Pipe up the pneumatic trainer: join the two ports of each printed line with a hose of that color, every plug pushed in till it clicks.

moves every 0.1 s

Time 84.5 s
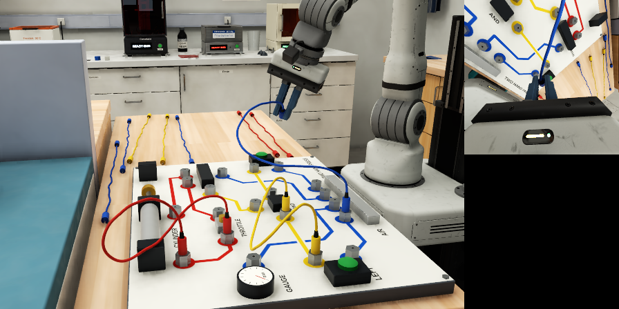C518 R527554494471594519414466537012e605469545

R512477450491516509500
R511477449491517508500
R511478449491517508500
R511478450491516509500
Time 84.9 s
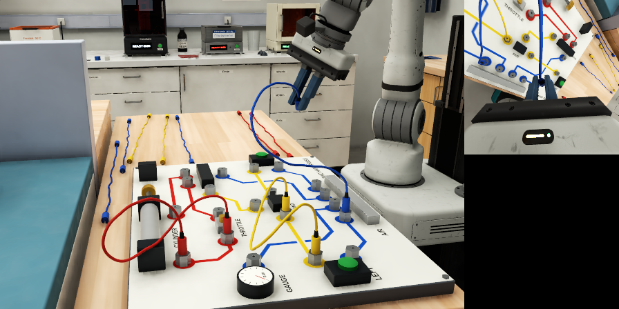C518 R532544472463592515431462561012e602470539

R512477451490516509500
R512477451490516508500
R512478451491517508500
R512480450491517509500
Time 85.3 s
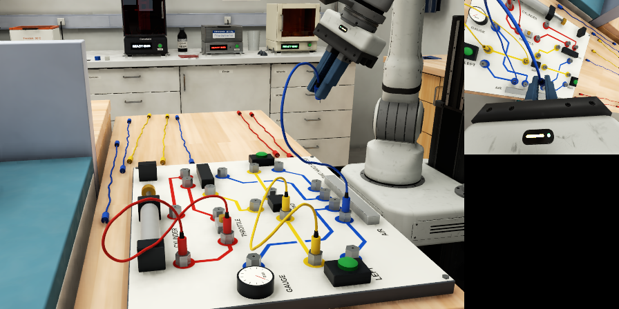C518 R537534451455588513453464581012e599471528

R512484449491516509500
R512488449490517509500
R512497450490518509500
R511507453490518510500
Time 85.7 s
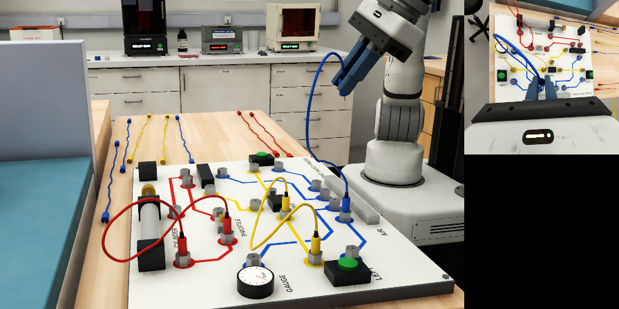C518 R542529429447584514480472594012e597476510

R510519459490518510500
R508530467490518510500
R506540477490517509500
R503547485491515508500
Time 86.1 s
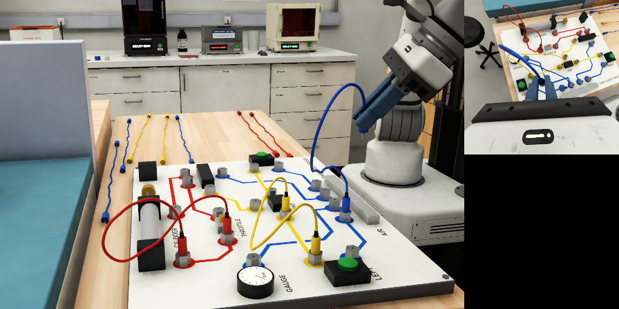C518 R546541415440578518510485598012e597484495

R501551492492513507500
R500553497493512506500
R500550500495509505500
R499545501496506503500
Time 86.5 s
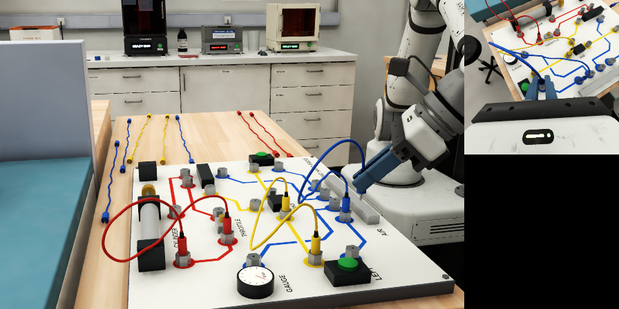C518 R546563412436574521528496596012e597490486

R498537501497504502500
R497529502498503501500
R497519502
R498510501
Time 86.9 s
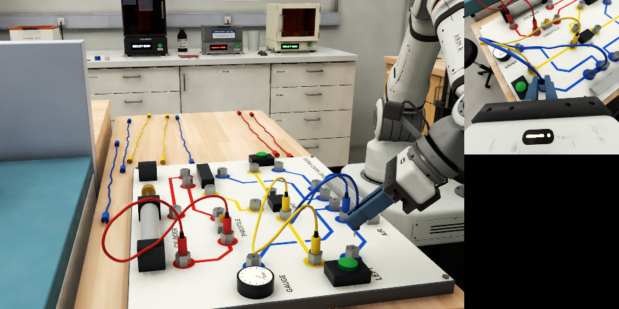C518 R545576413435573522532500595012e596493482

hold
R500501500
hold
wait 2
R500503500
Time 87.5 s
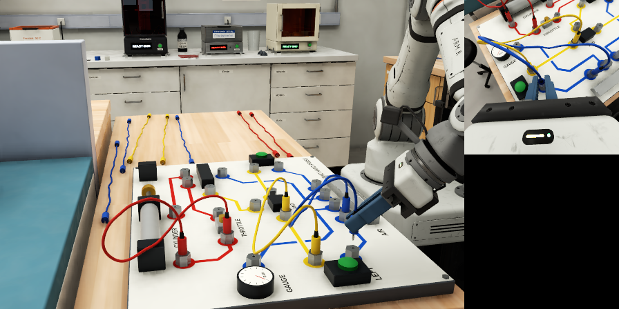C518 R545577413435573522532500595012e596494482

R500506500
R500507500
R500506500
R500506500
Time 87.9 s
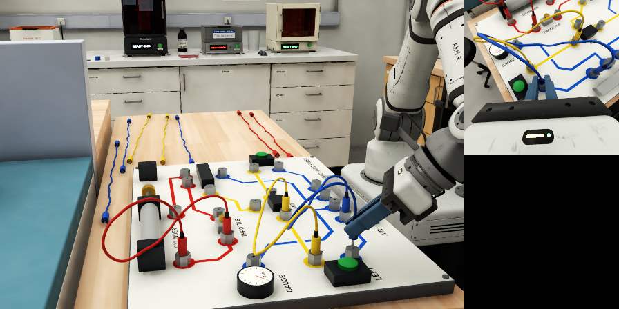C518 R545580413435573522532500595012e596495481

R500506500
R500505500
R500505500500501500500
hold
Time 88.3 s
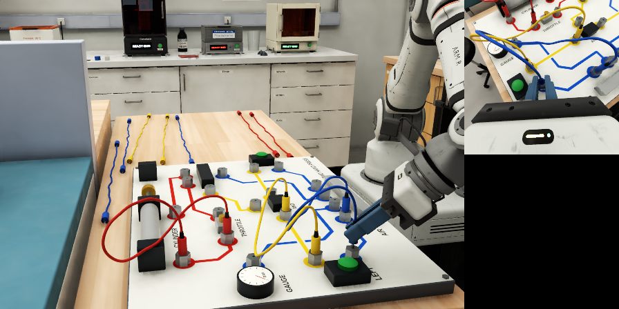C518 R545582413435573522533500595012e596495480

R500503500500500500500
hold
hold
R500506500
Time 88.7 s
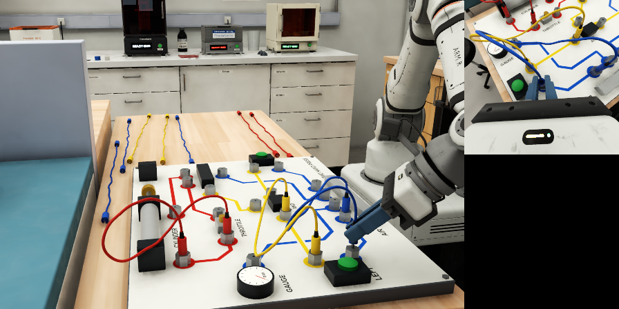C518 R545582413435573522533500595012e596495480

R500510500
R499514500
R499516500
R499517500
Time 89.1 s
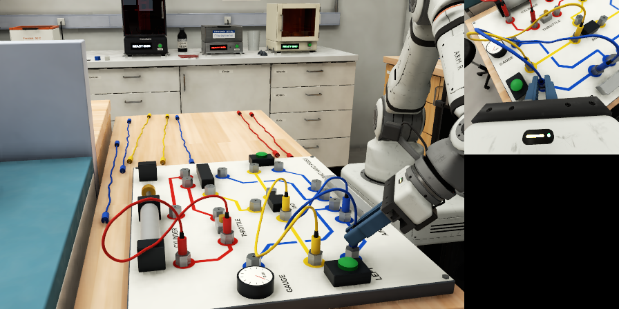C518 R545583413434572522533501595012e596496479

R499518500
hold
R499514500
R499510500
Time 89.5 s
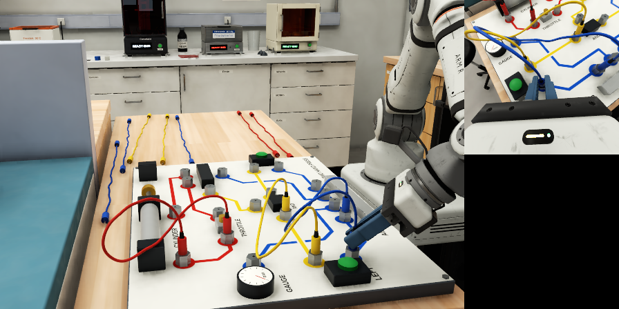C518 R545584413434572522533501595012e596496479

R499506500
R499502500
R499499500
R499498500
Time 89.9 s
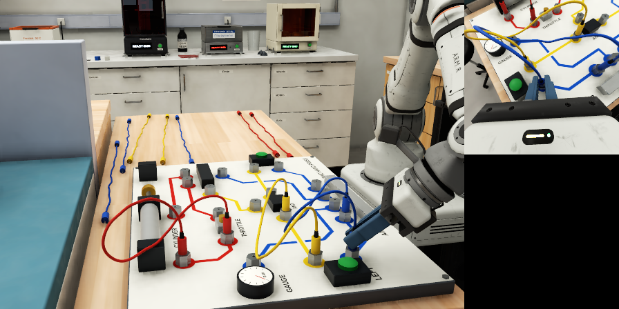C518 R545584413435573522533500595012e596496479

hold
hold
R499499500500500501510
R499500500
hold
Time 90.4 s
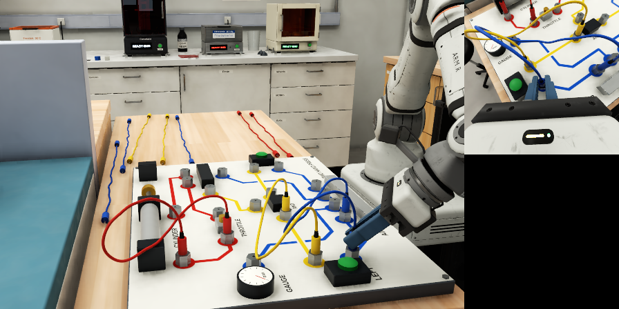C518 R545584413435573522533500595017e596496479

R500500500
R503497499
R507493497
R511484496499500499500
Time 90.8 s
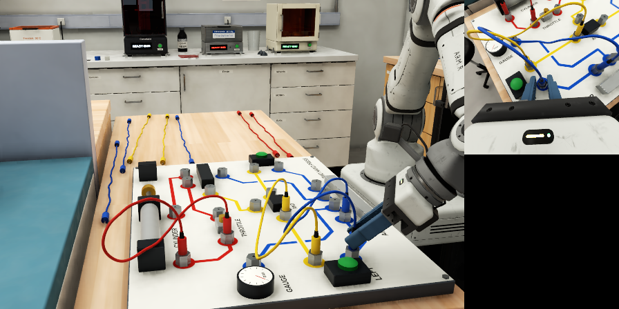C518 R546583412435573522533500595022e596496480

R514475495
R514465495498501498500
R512458496497502497500
R508451498495503496500
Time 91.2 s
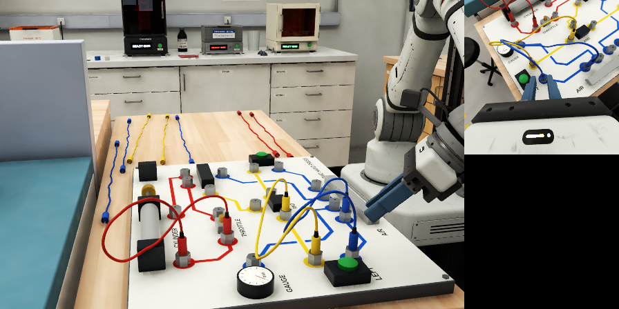C518 R552569410438575521534502594022e599492484

R504448501494504495500
R499448505493505494500
R495450509492505493500
R490455516491506492500
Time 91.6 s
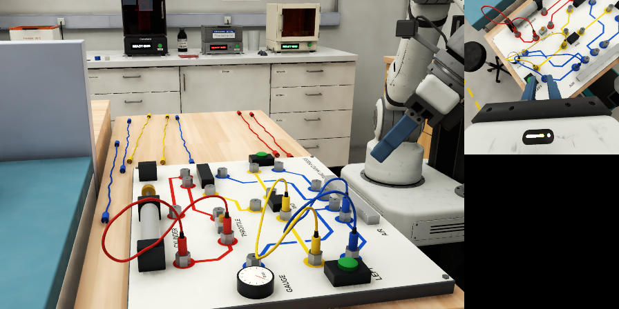C518 R552547412446582516540509591022e598485493

R487461524490507491500
R482471532490507490500
R478481538490506490500
R475492542490506491500
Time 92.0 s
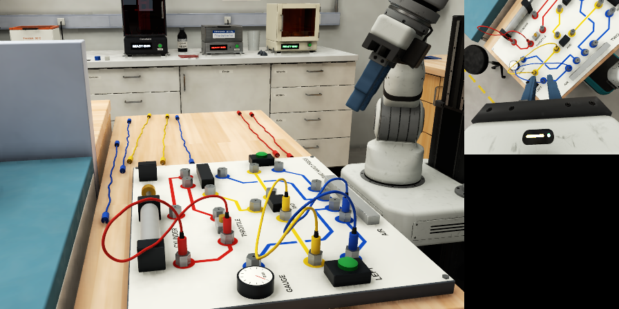C518 R545534425460591508551515585022e595477509

R475499544490506491500
R475506544490506491500
R474511544490506492500
R474514544491506492500
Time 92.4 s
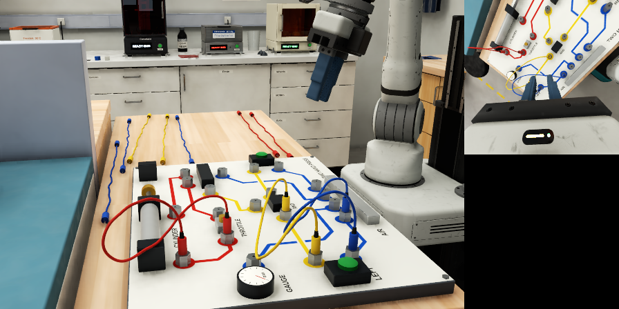C518 R534536444472596496560521577022e595472527

R475516544491506491500
R475518543491506491500
R475518543491506492500
R475518543491506492500
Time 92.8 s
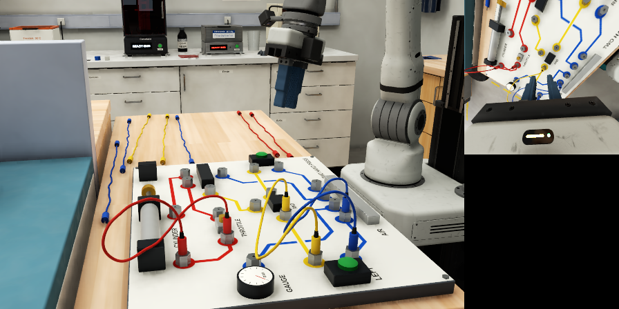C518 R523543463484597485569522569022e596470537

R475517543491506492500
R474518543491506492500
R475518543491506492500
R475518543491506491500
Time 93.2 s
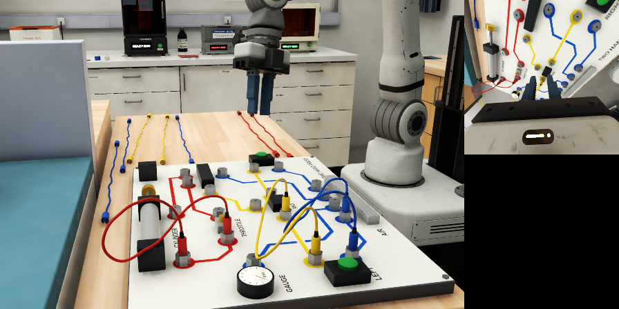C518 R512551481494596472578522559022e594470540

R474518542491506491500
R474518542491506492500
R474518543491506492500
R475517543491506492500
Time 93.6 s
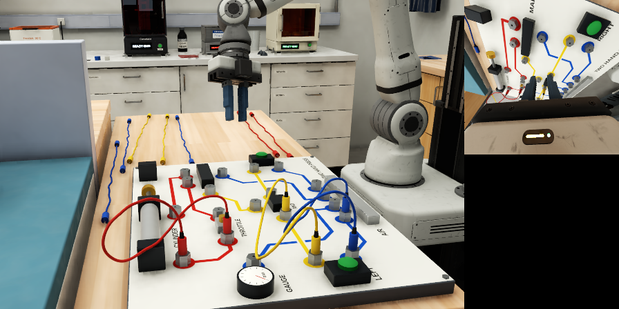C518 R501559500503591458585519549022e583472542

R474517542491506492500
R475518542491506491500
R474517543491506491500
R474517543491506492500
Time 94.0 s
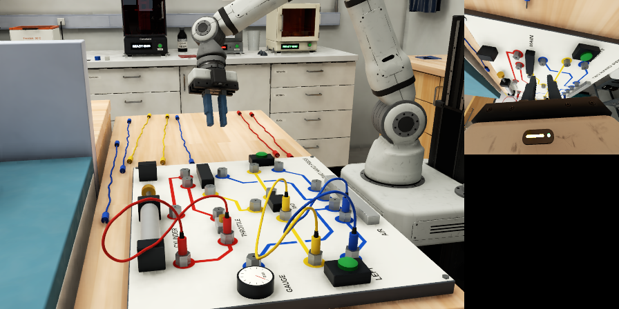C518 R490566518510583445591514538022e567477548

R474517543491506492500
R474517542491506492500
R474518541491506492500
R477519537491505492500
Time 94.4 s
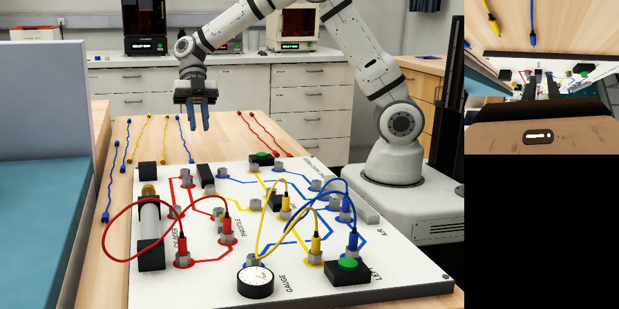C518 R478573536515573433596507529022e550488559

R480520532492505493500
R485519522495504495500
R490517513497503497500
R494513505498501498500
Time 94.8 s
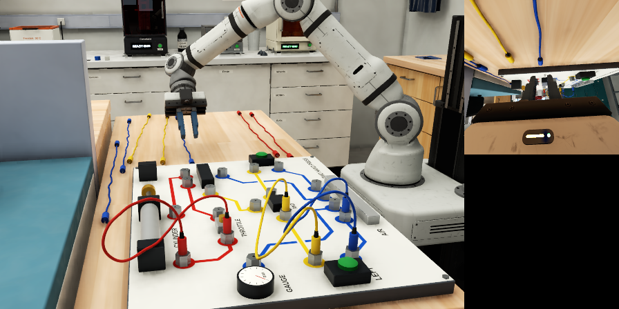C518 R471581547516565426597502523022e539498567

R497509502
R499504500
R501501500500501500500
hold
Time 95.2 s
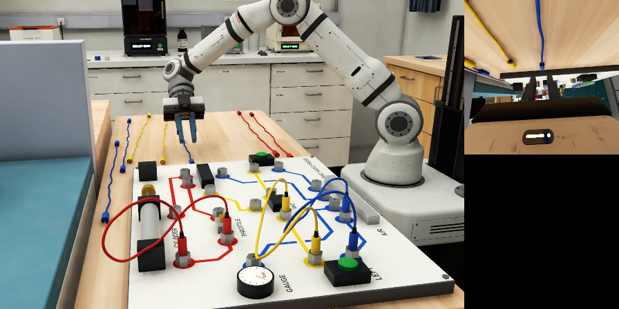C518 R471584547517564425597501522022e538500568

hold
hold
R502504493
R504508485500501500500
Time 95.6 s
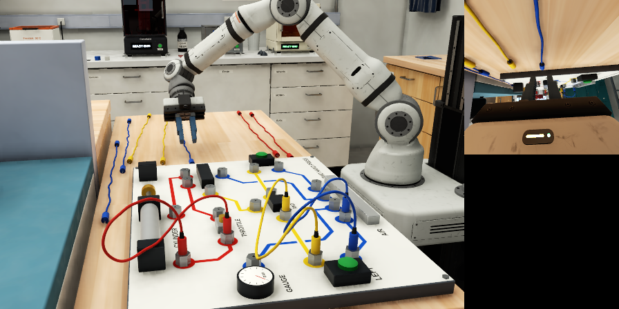C518 R471585546516564425598501522022e538500567

R506513479500502500500
R507516478500502500500
R505517483
R503516491500501500500
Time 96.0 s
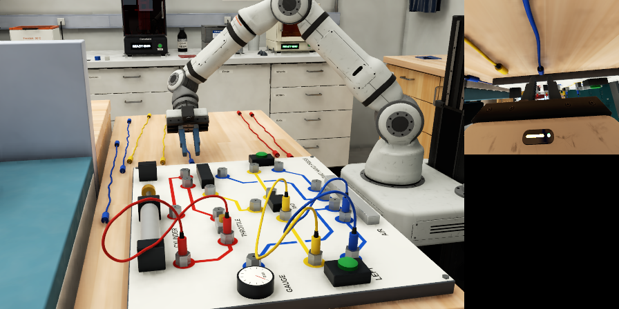C518 R473591538515564425598501520022e537499564

R501513497
R500510500
R500506500
hold
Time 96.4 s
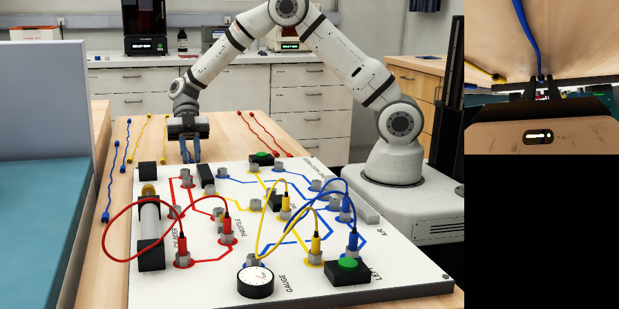C518 R473595537514564425598501519022e536500564

R501502500500500500478
hold
hold
hold
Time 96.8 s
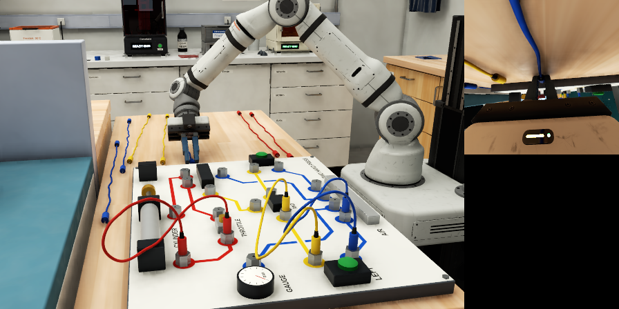C518 R474595537514564424598501519012e536500564

hold
hold
R501498499501499501500
R502492498502499501500
R505480495503497503500
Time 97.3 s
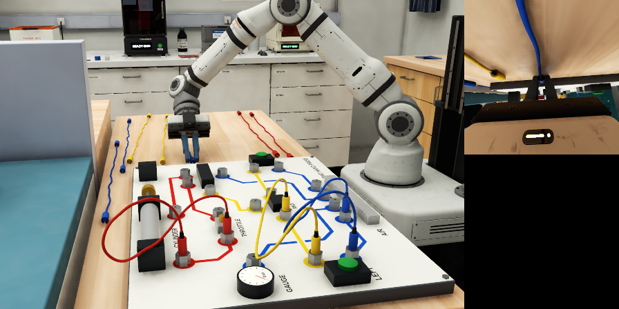C518 R474593536514565426598502520012e537499564

R510472492505495506500
R517467485509492510500
R522467479511490513500
R528471474513488514500
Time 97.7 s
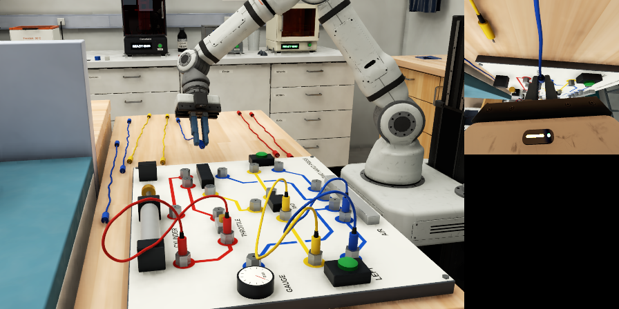C518 R482580529511577437593514533012e550487556

R532478471514487515500
R534485467514487516500
R536489465514487515500
R536492465514487515500
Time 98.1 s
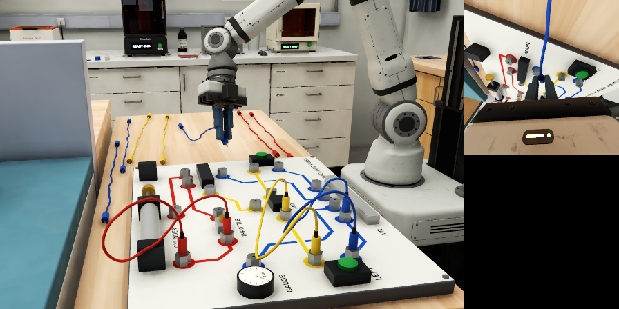C518 R497574515502590456580524554012e573475546

R536494464513488515500
R537494464513488514500
R537494464513488514500
R536493464513488515500
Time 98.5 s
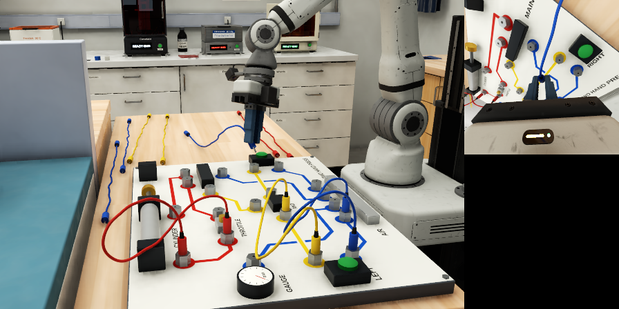C518 R513571499487596475563528573012e593470543

R536493463512488515500
R536493463512488514500
R535494463513488514500
R535495463513487514500
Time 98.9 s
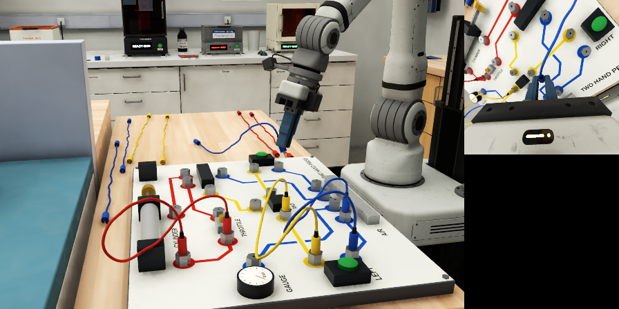C518 R526569485472595488545525586012e605469545

R535496463513487515500
R534500463514487515500
R533504464514487515500
R529510466513488515500
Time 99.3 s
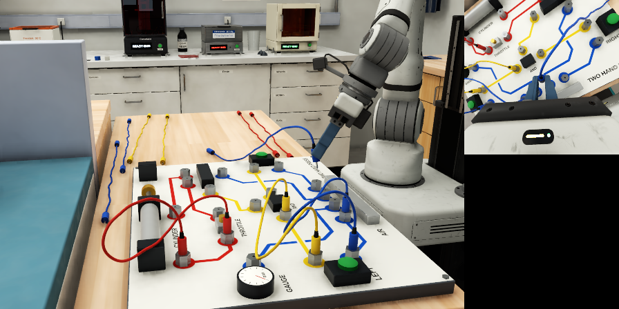C518 R543569468449586500521512597012e604469541

R525514471512489514500
R517517478510491511500
R510517485507493507500
R504513493504496504500
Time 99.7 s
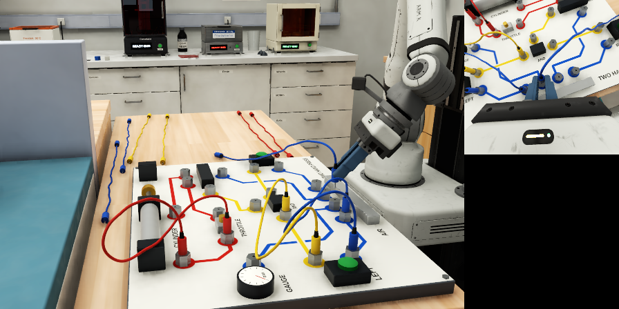C518 R549576459437577504508501600012e602471527

R502508497
hold
R500501500
hold
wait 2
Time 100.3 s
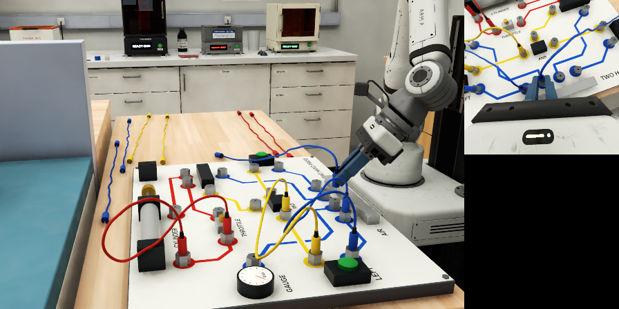C518 R549578459436577505507500600012e602472524

R500503500
R500507500
R500508500
R500507501
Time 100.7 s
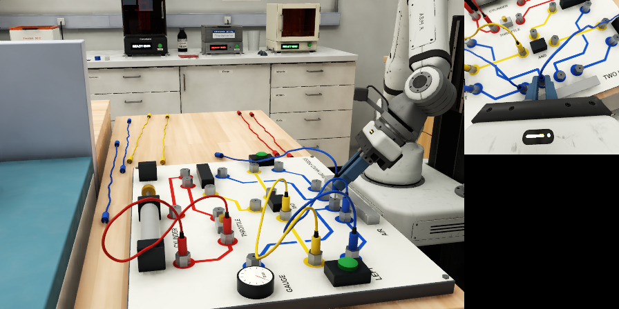C518 R549580459436577505507500600012e601472523

R500506501
R500506500
R500505500
R500504500
